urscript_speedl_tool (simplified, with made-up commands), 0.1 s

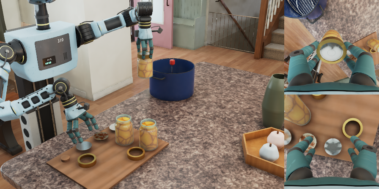R -252 720 1161, 38 91 -18, -47 2 -88, 92, tips 18 -54 131, 19 54 131, -19 54 131, -19 -55 131. L 3 503 1546, -1 100 -1, 28 -1 -96, 57, tips 19 37 131, 19 -37 131, -19 -37 131, -19 37 131. Base. Camera 808, -1 42 91, 100 2 0

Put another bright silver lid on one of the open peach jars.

right: speedl(in_tool([0.000, 0.000, 0.000, -0.03, 0.02, 0.02]), a=5)
right: rq_move(44)
right: set_thumb([0.000, 0.000, 0.000])
right: set_index([0.000, 0.000, 0.000])
right: set_middle([0.000, 0.000, 0.000])
right: set_ring([0.000, 0.000, 0.000])
left: speedl(in_tool([0.234, -0.004, 0.002, 0.02, 0.01, -1.90]), a=5)
left: rq_move(157)
left: set_thumb([0.000, 0.000, 0.000])
left: set_index([0.000, 0.000, 0.000])
left: set_middle([0.000, 0.000, 0.000])
left: set_ring([0.000, 0.000, 0.000])
set_base([0.000, 0.000, 0.00])
